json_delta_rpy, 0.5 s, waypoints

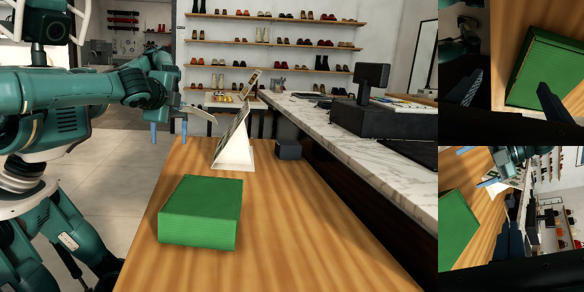R 432 -83 356, 24 93 -28, 8 27 96, 0. L 369 109 212, 6 -26 -96, 100 0 6, 85. Base. Camera 597 -916 484, -6 96 -26, 100 8 5

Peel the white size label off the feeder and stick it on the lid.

{"right": {"position": {"x": 3.1, "y": 2.7, "z": -92.7}, "rotation": {"roll": -0.2, "pitch": -0.1, "yaw": 0.5}}, "left": {"position": {"x": 61.4, "y": -54.9, "z": 1.0}, "rotation": {"roll": 1.6, "pitch": 2.0, "yaw": 28.7}, "grip": 0.73}, "base": {"forward": -0.1, "left": -0.2, "turn_left": 0.0}}
